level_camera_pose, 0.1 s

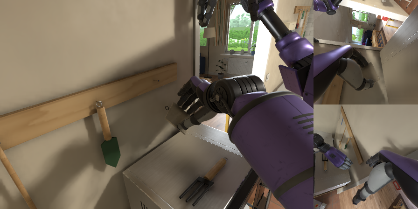R 296 -1 776, 0 100 0, -100 0 2, 168, tips 26 -19 216, 37 182 218, 7 183 219, -22 184 213, -49 181 180. L 90 356 629, -56 71 44, -42 22 -88, 80, tips 25 -29 218, 37 -133 219, 7 -138 219, -21 -130 213, -48 -155 191. Camera 501, -4 42 91, 100 9 0
R574500444500600500400500502168t500500500i500500500m500500500r500500500l500500500 L523589407444571544458522412080t500500500i500500500m500500500r500500500l500500500

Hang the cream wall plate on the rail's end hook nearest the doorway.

L520586406439561550451521415066t503473495i500516497m500508498l500499500
